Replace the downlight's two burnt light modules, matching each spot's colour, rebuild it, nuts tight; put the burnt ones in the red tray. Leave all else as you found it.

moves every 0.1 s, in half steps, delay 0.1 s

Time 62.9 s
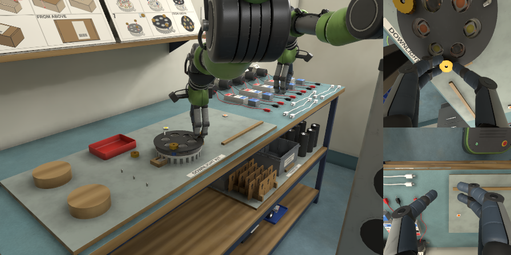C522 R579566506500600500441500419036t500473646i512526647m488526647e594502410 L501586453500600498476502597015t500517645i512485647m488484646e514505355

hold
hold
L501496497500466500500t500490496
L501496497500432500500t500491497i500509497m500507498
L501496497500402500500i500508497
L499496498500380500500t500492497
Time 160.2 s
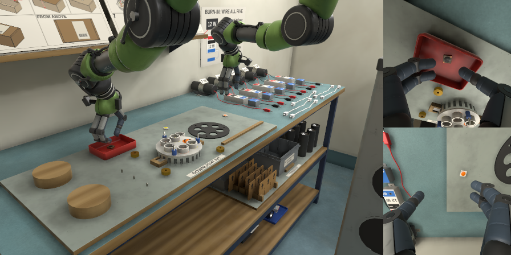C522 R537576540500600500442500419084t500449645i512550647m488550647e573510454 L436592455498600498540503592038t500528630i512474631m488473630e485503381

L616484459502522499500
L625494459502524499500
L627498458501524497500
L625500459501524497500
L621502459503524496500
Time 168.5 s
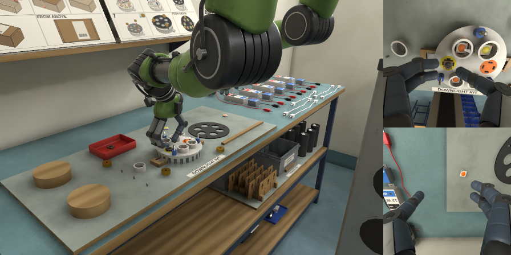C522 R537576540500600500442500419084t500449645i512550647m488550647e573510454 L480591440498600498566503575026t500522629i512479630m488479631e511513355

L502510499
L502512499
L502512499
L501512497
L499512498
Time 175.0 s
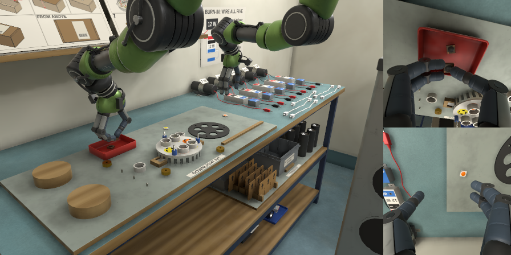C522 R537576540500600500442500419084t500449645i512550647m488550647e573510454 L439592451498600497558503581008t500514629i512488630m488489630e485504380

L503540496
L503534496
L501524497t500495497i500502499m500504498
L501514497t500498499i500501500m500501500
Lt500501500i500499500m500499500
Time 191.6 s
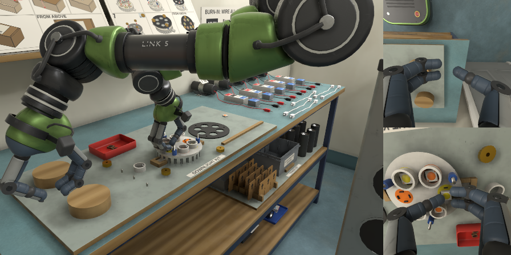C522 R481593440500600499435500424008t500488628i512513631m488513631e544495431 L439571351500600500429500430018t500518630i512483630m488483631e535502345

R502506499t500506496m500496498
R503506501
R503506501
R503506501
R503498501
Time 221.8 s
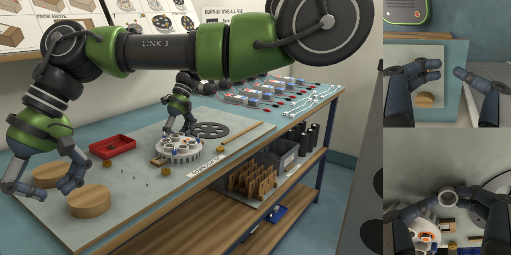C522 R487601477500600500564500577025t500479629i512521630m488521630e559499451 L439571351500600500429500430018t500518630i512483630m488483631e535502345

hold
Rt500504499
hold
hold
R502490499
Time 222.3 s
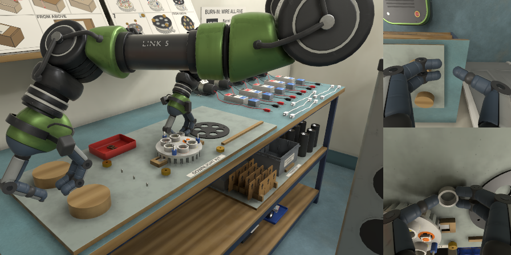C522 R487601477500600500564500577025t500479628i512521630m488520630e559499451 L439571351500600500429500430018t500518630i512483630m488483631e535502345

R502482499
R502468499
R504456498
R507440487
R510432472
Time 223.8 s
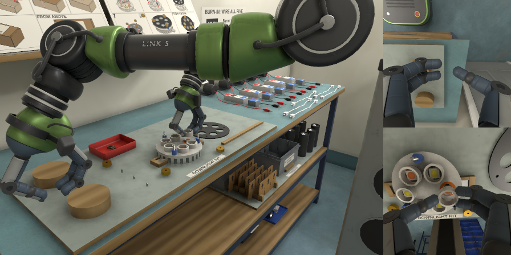C522 R494590455500600500564500577025t500479629i512521630m488520630e580504436 L439571351500600500429500430018t500518630i512483630m488483631e535502345

hold
R502500499
R503506501
R503510501
R503512501
R502512499
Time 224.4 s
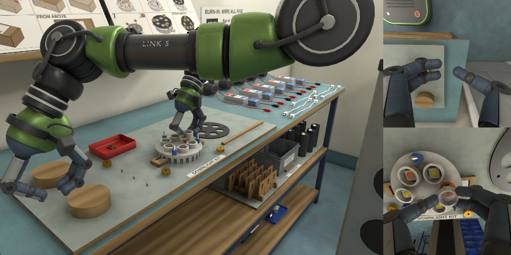C522 R494591455500600500564500577025t500479629i512521630m488520630e579504436 L439571351500600500429500430018t500518630i512483630m488483631e535502345

R502512499
R502512499
R502512499
R502510499
R502510499
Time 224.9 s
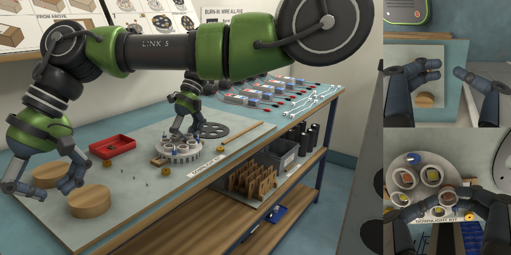C522 R494593455500600500564500577025t500479629i512521630m488520630e578504436 L439571351500600500429500430018t500518630i512483630m488483631e535502345

R502510499
R503510501
R503508501
R502498499
hold
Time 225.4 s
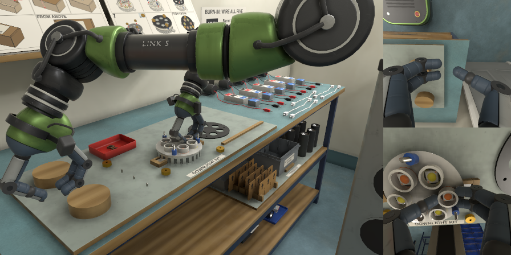C522 R494595455500600500564500577025t500479629i512521630m488520630e578504437 L439571351500600500429500430018t500518630i512483630m488483631e535502345

hold
hold
hold
hold
Rt500503499
Rt500501500i500499500m500499500
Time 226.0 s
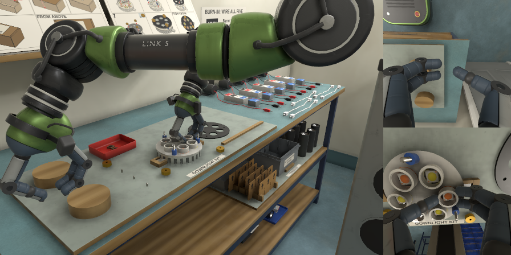C522 R494595455500600500564500577025t500479629i512521630m488520630e578504437 L439571351500600500429500430018t500518630i512483630m488483631e535502345

Rt500499500i500501500m500501500
Rt500498500i500502500m500502500
Rt500497500i500504500m500504500
R503500501t500496500i500505500m500505500
Rt500495500m500505500
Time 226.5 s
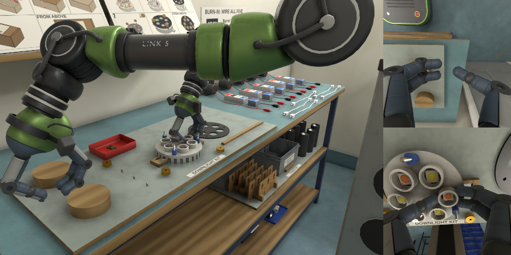C522 R494595455500600500564500577030t500476629i512523630m488523631e578504437 L439571351500600500429500430018t500518630i512483630m488483631e535502345

hold
hold
Ri500501500
R502496499
R502484499
R502470499
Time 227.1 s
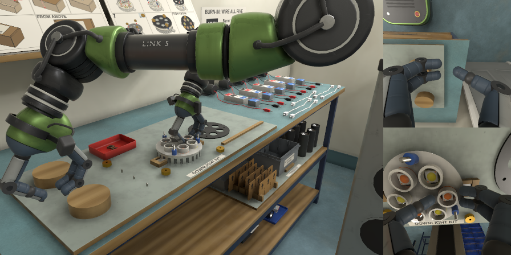C522 R494594455500600500564500577038t500472629i512527630m488527631e578504437 L439571351500600500429500430018t500518630i512483630m488483631e535502345

R502460499
R502458499
R502468499
hold
hold
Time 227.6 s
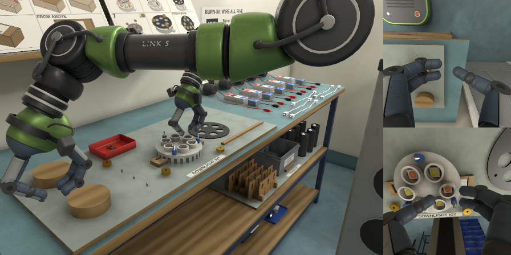C522 R494588455500600500564500577038t500472629i512527630m488527631e580505436 L439571351500600500429500430018t500518630i512483630m488483631e535502345

hold
hold
R502488499
R502478499
R502472499
R504474498
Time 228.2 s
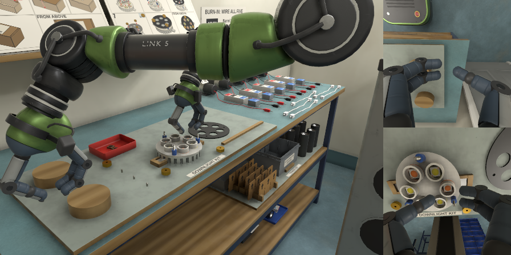C522 R494586455500600500564500577038t500472629i512527630m488527631e581505435 L439571351500600500429500430018t500518630i512483630m488483631e535502345

hold
hold
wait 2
Rt500499501i500500501
R502498499t500493507i500506506m500506506
Rt500479515i500520514m500520514
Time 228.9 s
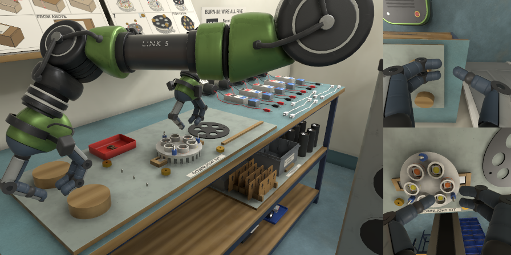C522 R494583455500600500564500577038t500472629i512527630m488527631e582505435 L439571351500600500429500430018t500518630i512483630m488483631e535502345

Rt500464516i500536516m500536516
Rt500463510i500539510m500540510
Rt500475504m500528503
Rt500486499i500514499m500514499
Rt500494499
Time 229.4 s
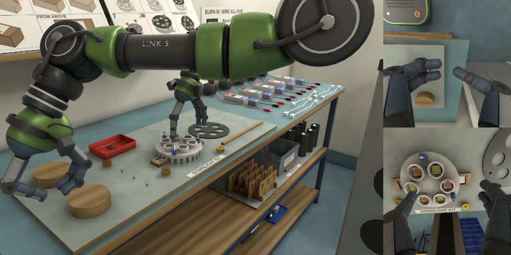C522 R494583455500600500564500577122t500431646i512569647m488570647e582505435 L439571351500600500429500430018t500518630i512483630m488483631e535502345

Rm500501500
R504498503t500504500i500495500m500496500
R510498515t500512500i500487500m500488500
R519500533t500512500m500488500
R531500556500502500500t500511500i500489500m500489500
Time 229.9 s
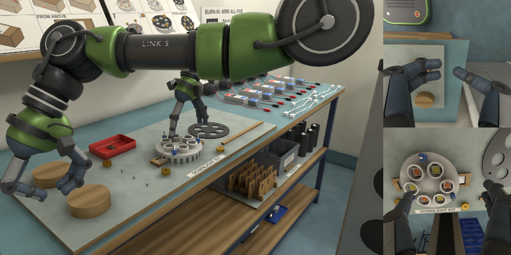C522 R494583456500600500564500577122t500430646i512569647m488569647e582505435 L439571351500600500429500430018t500518630i512483630m488483631e535502345

R543500574t500511500i500488500m500489500
R552500590t500511500i500488500m500489500
R557498601t500501500i500499500m500499500
R559498604t500504500i500497500m500497500
R560498606t500504500i500497500m500496500
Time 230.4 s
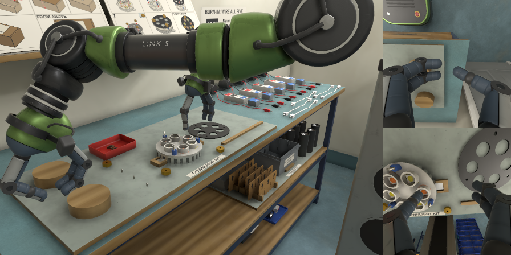C522 R502583471500600500565500576089t500446646i512552647m488553647e582505436 L439571351500600500429500430018t500518630i512483630m488483631e535502345

R560500606t500504500i500496500m500496500
R556504604t500506500i500494500m500495500
R548522588t500500499i500499500m500499500
R537540566t500503500i500497500m500497500
R524550537501502497500t500499500i500501500m500499500
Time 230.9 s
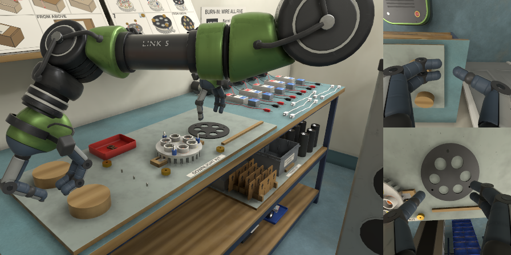C522 R514584492499600500565501576081t500451646i512548647m488549647e579504442 L439571351500600500429500430018t500518630i512483630m488483631e535502345

R512546519
R506532503
hold
hold
hold
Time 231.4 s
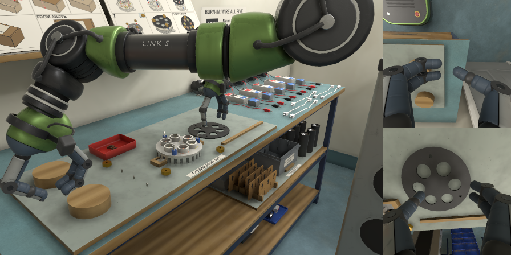C522 R517592497501600500566500575082t500450646i512549647m488549647e576503447 L439571351500600500429500430018t500518630i512483630m488483631e535502345

hold
R500502500
R500506500501498502500
R500510500
R501512502
R501512502500498500500
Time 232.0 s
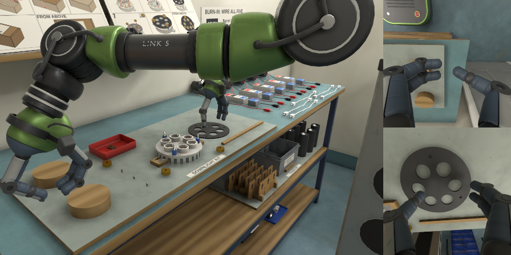C522 R517593497500600500565500576082t500450646i512549647m488549647e576503447 L439571351500600500429500430018t500518630i512483630m488483631e535502345

R501512502
R502512499
R502512499
R502512499
R502512499
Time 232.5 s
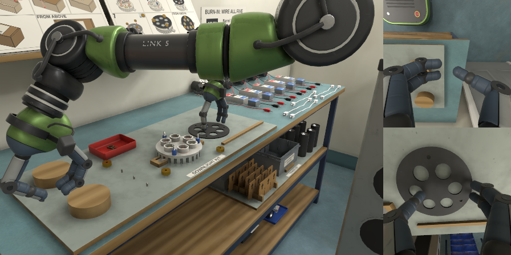C522 R517596497500600500564500577082t500450646i512549647m488549647e575503449 L439571351500600500429500430018t500518630i512483630m488483631e535502345

R502512499
R502512499
R502498499m500501500
hold
hold
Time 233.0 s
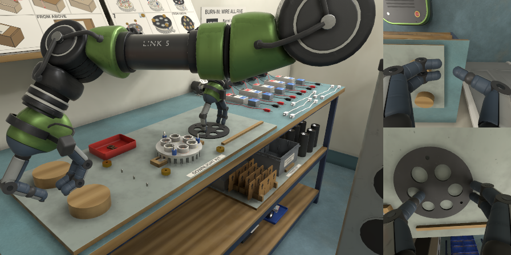C522 R517597497500600501565499576082t500450646i512549647m488549647e574502449 L440571350500600500429500430018t500518630i512483630m488483631e535502345

hold
Rt500500499
hold
Rt500505500i500495500m500495500
R501500497t500506500
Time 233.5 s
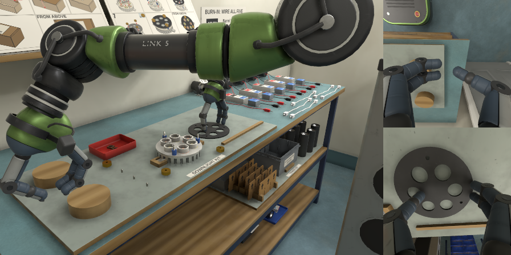C522 R517597497500600500564500577082t500450645i512549647m488549647e575502449 L439571351500600500429500430018t500518630i512483630m488483631e535502345

hold
Rt500505500i500499500m500500499
R501502497t500507500i500495500m500495500
Rt500515499i500488500m500488500
Rt500523497i500481499m500481499
R502500499t500524496
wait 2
R502494499
R502484499
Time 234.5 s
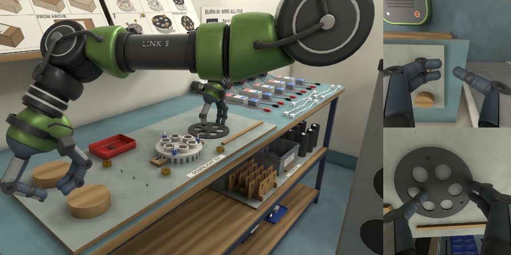C522 R516597497500600501565499576076t500455645i512548647m488547647e574502449 L439571351500600500429500430018t500518630i512483630m488483631e535502345

R502466499
R501446497
R496422488
R487410471
R468426440
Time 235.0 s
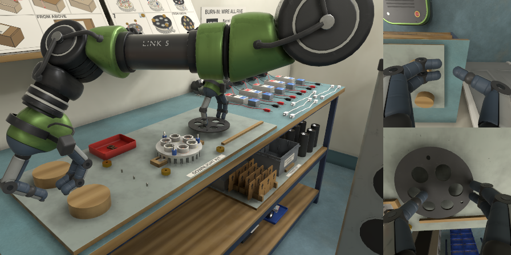C522 R516590497500600500564500576076t500455645i512548647m488548647e577503446 L439571351500600500429500430018t500518630i512483630m488483631e535502345

R452454408
R439480387500500500500
R433492377
R432498375
R432500375
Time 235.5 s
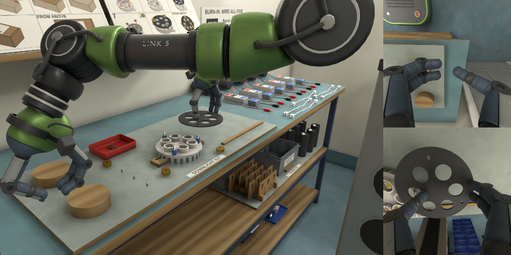C522 R507581480501600501564499576076t500455645i512548647m488548647e581504438 L439571351500600500429500430018t500518630i512483630m488483631e535502345

R436500378
R440500385
R452506408
R467512436
R482512466
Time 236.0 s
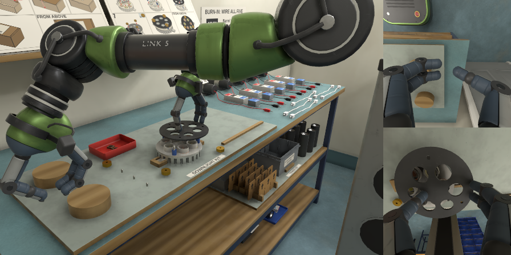C522 R493581455501600501564498577076t500455645i512548647m488548647e581505435 L439571351500600500429500430018t500518630i512483630m488483631e535502345

hold
R500502496
hold
hold
hold
hold
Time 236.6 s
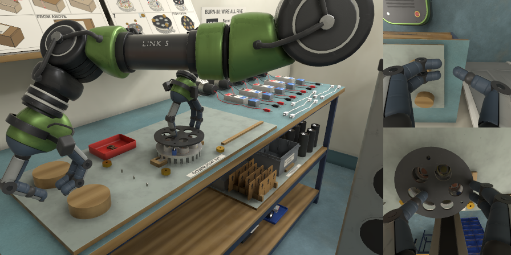C522 R492583452500600501564499576076t500455645i512548647m488548647e581505435 L439571351500600500429500430018t500518630i512483630m488483631e535502345

R499500498
R497504499500502500500
R497506499
R500508500
R502510499
R502510499
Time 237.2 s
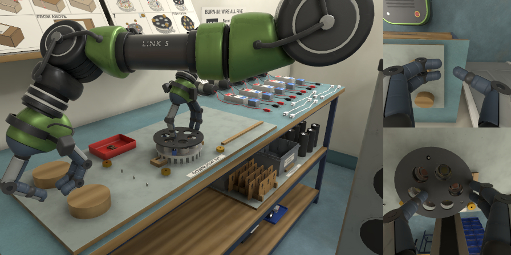C522 R491584452501600501565499576076t500455645i512548647m488548647e580505435 L439571351500600500429500430018t500518630i512483630m488483631e535502345

R502510499
R500510500
R502512499
R502512499
R502510499
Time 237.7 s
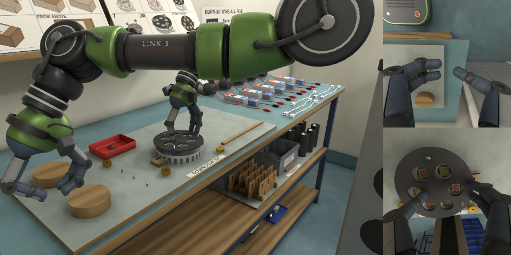C522 R491587452501600501565499576076t500455645i512548647m488548647e579504436 L439571351500600500429500430018t500518630i512483630m488483631e535502345

R502498499
hold
hold
hold
hold
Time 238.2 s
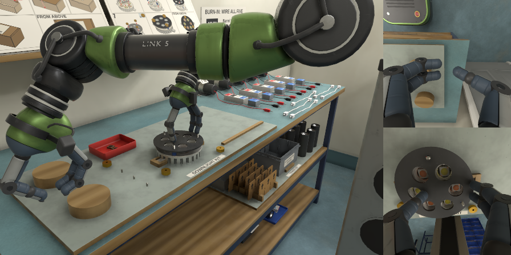C522 R491587452501600501565499576076t500455645i512548647m488548647e579504436 L439571351500600500429500430018t500518630i512483630m488483631e535503345

hold
Ri500480498m500480498
Rt500519498i500483499m500483499
Rt500508500i500491500m500491500
Rt500498501i500498500m500498500
R503500501t500495501i500500499m500501500
Rm500501500
R502500499t500494500i500501500m500501500
R502490499
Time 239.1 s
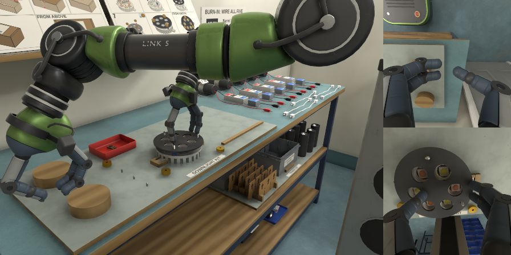C522 R491587452500600501565499576077t500454646i512547646m488548647e579504436 L439571351500600500429500430018t500518630i512483630m488483631e535502345

R501478497t500494499
R501468497
R502466499t500499500
R502472499t500502500
hold
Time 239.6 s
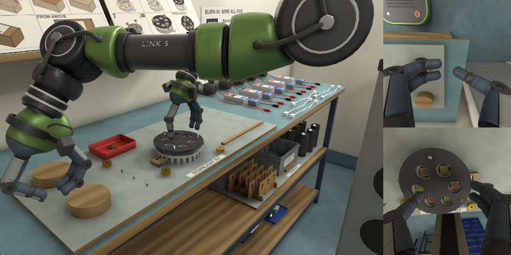C522 R491582452500600501565499576083t500448645i512549647m488548647e581505435 L439571351500600500429500430018t500518630i512483630m488483631e535502345

Rt500502500
hold
hold
Lt500501501i500499501m500499501
Lt500510508i500490508m500491508
Lt500529517i500471517m500472517
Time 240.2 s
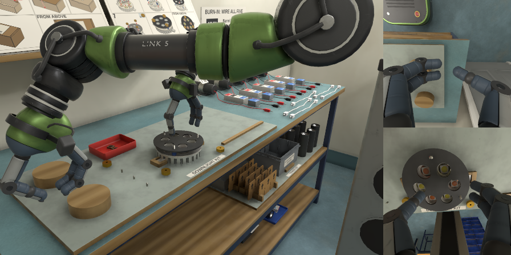C522 R491581452500600501565499576081t500450645i512549647m488548647e581505435 L439571351500600500429500430019t500519630i512483631m488483631e535502345

Lt500543516i500456516m500456516
Lt500544509i500453508m500453508
hold
Lt500518498i500483498m500483498
Lt500508498m500494498
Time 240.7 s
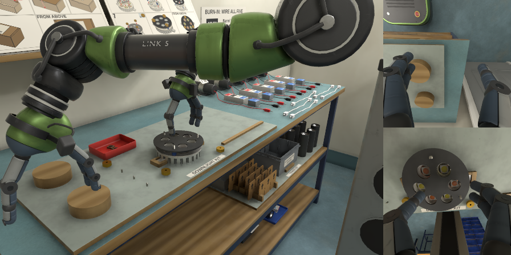C522 R491581452500600501565499576081t500450645i512549647m488548647e581505435 L439571351500600500429500430123t500570647i512430647m488430648e535502345

hold
R502498499500492500500t500506500i500494500m500495500 Lt500495499i500506500m500505499
R501498493500472500500t500512500i500488500m500488500 Lt500488500i500512500m500512500
R498498488500446500500t500512500 Li500511500m500512500
R496500479500414500500t500512500i500488500m500488500 Lt500489500i500510500m500511500
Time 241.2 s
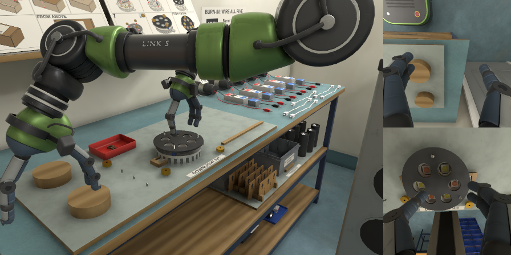C522 R491581452500600501559499581068t500457645i512542647m488542647e580505435 L439571351500600500429500430115t500567646i512435647m488435647e535502345

R491498475500392500500t500512500i500488500m500488500 Lt500489500i500511500m500511500
R492498472500378500500t500505500i500496500m500496500 Lt500489500i500511500m500511500
R491498471499372498500t500507499i500494499m500494499 Lt500489500i500511500m500511500
R493498470499370498500t500504500i500495500m500495500 Lt500490500i500511500m500511500
R492498468500368500500t500507499i500494499m500494499 Lt500489500i500511500m500511500
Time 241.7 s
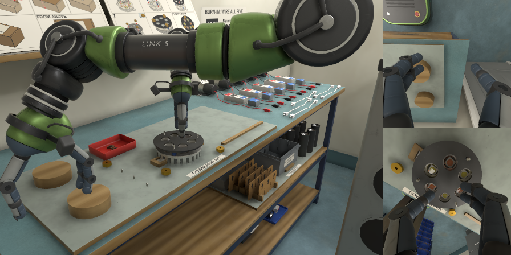C522 R489581447499600502486498599044t500470645i512531646m488530647e569503438 L439571351500600500429500430084t500551646i512450647m488451647e535502345

R494498467504368507500t500500501i500499500m500499500 Lt500489500i500511500m500512500
R495498469507370514500t500504499i500497499m500497499 Lt500489500i500511500m500512500
R497498468511370521500t500499500i500499500m500499500 Lt500489500i500512500m500512500
R495498469514370522500 Lt500488500i500512500m500512500
R495498469515370515500 Lt500497499i500502499m500502499
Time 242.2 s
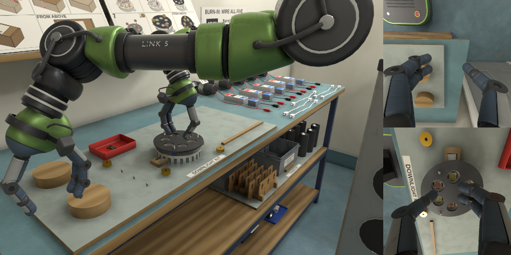C522 R487581441489599502413489548035t500474645i512526646m488526646e560501437 L439571351500600500429500430052t500535646i512466647m488467647e535502345

R493498470515370503500 Lt500498500i500502500m500501500
R491498471513370491500 Lt500498499i500502499m500501499
R489498470512370480500 Lt500493499i500506499m500506499
R489498470509370475500 Lt500499500i500501500m500501500
R490498469508370476500 Lt500499500i500501500m500500501
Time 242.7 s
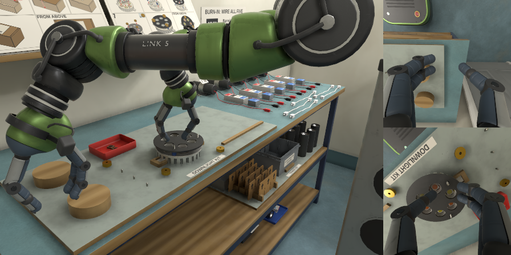C522 R485581435490599499409490459036t500473645i512526646m488526646e559501432 L439571351500600500429500430039t500528645i512472646m488473646e535502345

R493498470507368483500 Lt500496499i500504500m500503500
R493498470504368491500 Lt500500501i500499500m500499500
R496498471502368499500 Lt500496499i500503499m500503499
R496498471500370500500 Lt500501500i500501500m500500501
R496500471500370500500 Lm500501500
